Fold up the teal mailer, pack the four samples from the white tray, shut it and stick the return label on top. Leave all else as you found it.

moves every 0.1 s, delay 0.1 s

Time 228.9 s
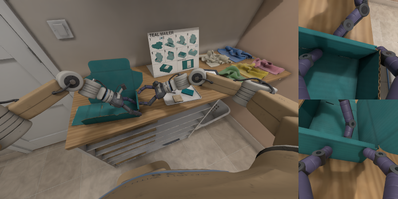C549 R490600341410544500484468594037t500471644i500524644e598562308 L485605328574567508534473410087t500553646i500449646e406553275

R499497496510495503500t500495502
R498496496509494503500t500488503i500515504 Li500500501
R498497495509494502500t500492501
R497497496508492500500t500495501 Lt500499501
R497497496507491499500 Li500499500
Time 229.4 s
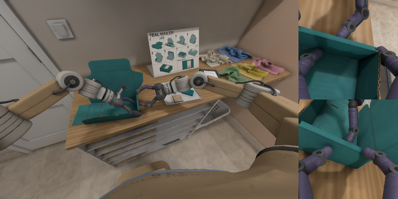C549 R490599340409541497476452585052t500464646i500533647e598562308 L485605328574567508534473410087t500553646i500449647e406553275

R497498496506491499500
R497498496504491498500
R496499498502491495500t500501500 Li500499500
R496500498499493495500 L501499499
R497502498498498497500t500502499
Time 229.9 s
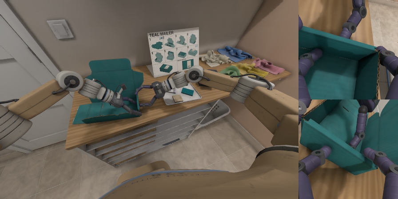C549 R488600339413546485460450577053t500464647i500533647e592558312 L485605328574567508534473410087t500552646i500448647e407553275

R498503498498501499500t500502499
R499503498499501499500t500502499 L501499498
R499504499t500502500 L502499498
R499504499
R500505499 L501500499
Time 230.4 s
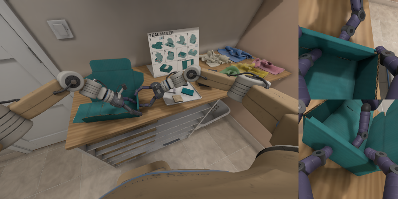C549 R488602339413547485460452578052t500466646i500535647e591558312 L486605328574567508534474410088t500552646i500447647e407554275

R500504499t500501500i500498499
R499503499 L500500498
R499503498 Li500501500
R499503498
R500502499 L500499498
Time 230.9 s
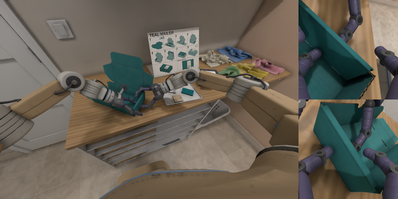C549 R488605339413547485461452578050t500467646i500532646e591559312 L486606328574567508534474410088t500552646i500447647e407554275

hold
Li500502500
R499499498
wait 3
Rt500499500
R499498499
hold
hold
R501496499504506503500t500497500i500504500
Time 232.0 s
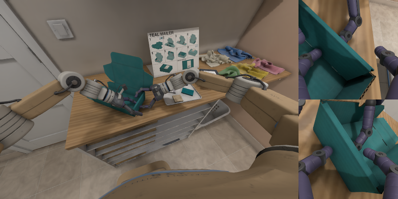C549 R488605339413547485461452578050t500466646i500532646e590560312 L486606328574567508534474410088t500552646i500448646e407554275

R502493499509512505500t500496500 Li500502501
R503491497513513503500 L500499498
R503491495515511501500
R503493495515512502500 Li500502500
R503495495512515505500
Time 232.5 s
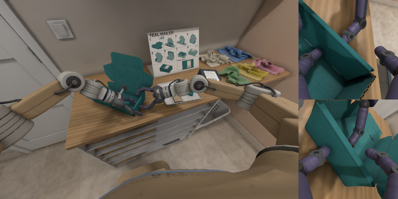C549 R489602339411543513479434572059t500461646i500536646e602565304 L486606328574567508534474410087t500552647i500448647e407554275

R505496495506517508500t500501500
R505497496501517510500
R505498497499517511500t500502500 Li500501500
R505498497498518510500t500502500
R504499497496519508500
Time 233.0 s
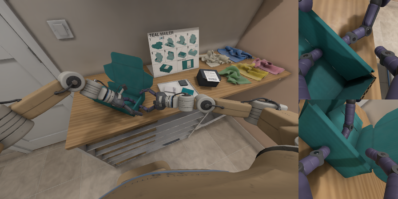C549 R492600338413529541511431571058t500462646i500536646e607575293 L486606328574567508534473410087t500552647i500449647e407554275

R503499497495519507500t500502500
R503500497493518506500t500502500 Li500501500
R503500497491517506500 Li500501500
R502501498488516504500
R501501499486514503500
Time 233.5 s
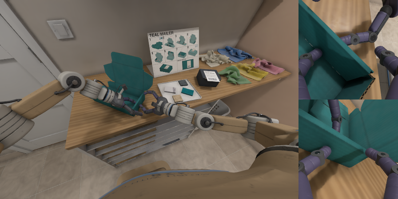C549 R495601338427529562540444573056t500464646i500536646e603585286 L486606328574567508534473410088t500552647i500448647e407554275

R500500500484510502500 Li500501500
R498500501483507502500e494489517
R498500502482503501500
R498501503482499500500
R499502504483493499500t500499500
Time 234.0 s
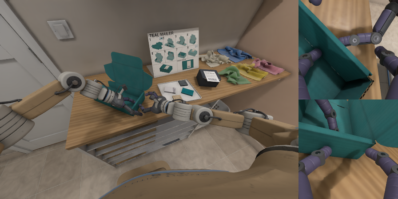C549 R495603339432545558549469582056t500464646i500536646e601580293 L486606328574567508534473410088t500552647i500447646e408554275

R498502504486489499500
R499501502490491499500
hold
R500499499i500500501 Li500502500
hold
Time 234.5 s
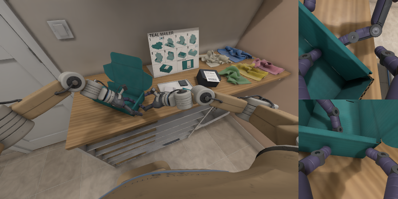C549 R494604340427553544540481590057t500463646i500537646e601573299 L486606328574567508534473410088t500552647i500447646e407554275

hold
L500497499497501500500
R498499499499500500500 L500495500491501499500i500503500
R498498500499499501500 L500494501487501498500
R498498501499496501500t500499500 L500493501486500497500
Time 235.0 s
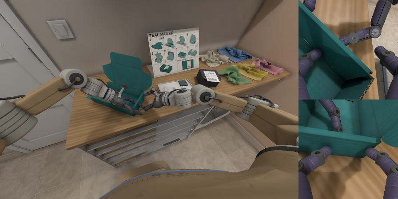C549 R494604340427553542539482590057t500463646i500536647e601573300 L486605328575566500532463413088t500552647i500448646e413550278

R500498501500492500500 L500492501488498496500
R500499501500489500500 L501493499489496494500i500503501
R500499501500486500500 L501495497492495492500
R499499502500483501500 L501497495495494491500
R498499502500481501500 L500498495497493492500
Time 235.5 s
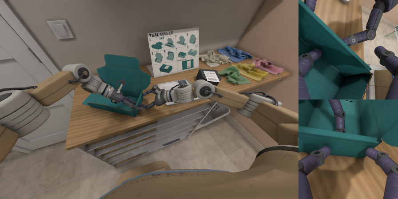C549 R494604341419552526520483596058t500463646i500537647e602569301 L486603329582557495533445423088t500552647i500447647e419549280

R497499502500482501500 L500498494499492493500
R496498501500482501500 L499498494501492493500
R494499501500482501500 L498499493502492493500
R493498501500483500500 L498499494502493494500i500503500
R493499501500484500500 L497499494502494495500
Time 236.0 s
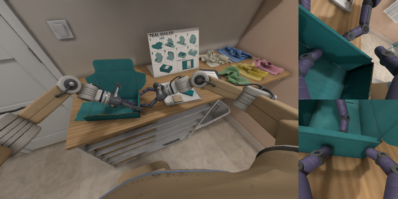C549 R492604342414551497486483597058t500463646i500537647e596565307 L486602327588547508538442428087t500552647i500449647e407563271

R494499500500486500500i500500499 L497499495502495496500
R494499499500489500500 L497499496502496496500
R496498499500493500500 L498499496502497498500
R497498499500496500500 L499499497502498499500i500501500
hold
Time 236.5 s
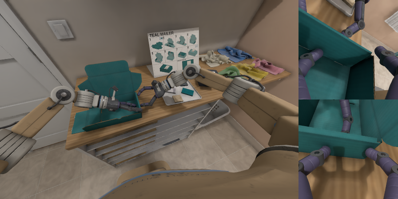C549 R490604342415550484472483595057t500463646i500536646e588561312 L485603327589544515540443428086t500552647i500450647e402570265

Ri500500501 Li500499500
R500499498 Li500499500
hold
Lt500497499i500503500
L499499498501502499500t500488499i500512500
L498500498502505498500t500488500
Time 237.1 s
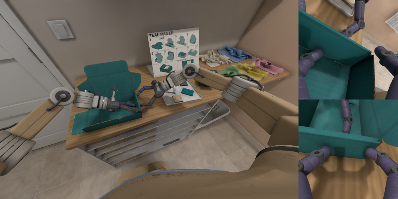C549 R490604342415550484472483594058t500463646i500537647e588561312 L485603327589543515540443428084t500550646i500450646e402570265

L496502499505507498500t500491500i500512500
Rt500501500 L496503499507508499500t500495500i500512500
L497503499508508501500t500495500i500512500
L498503499509507503500t500489500i500512500
L499503499510505503500t500488500i500512500
